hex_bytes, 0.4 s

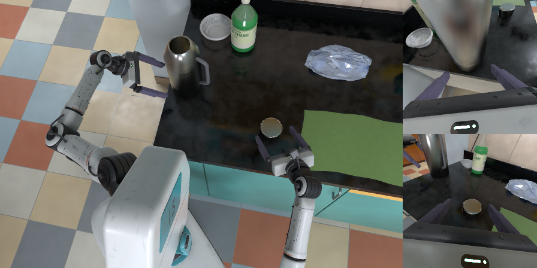R 182 1170 472, -23 50 83, 96 1 27, 112. L -228 1210 732, 70 71 9, 13 0 -99, 128. Camera 1279, -6 92 38, 100 6 0

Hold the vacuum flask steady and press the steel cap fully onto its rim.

78187B98A7B97A2806200800800800800800800000
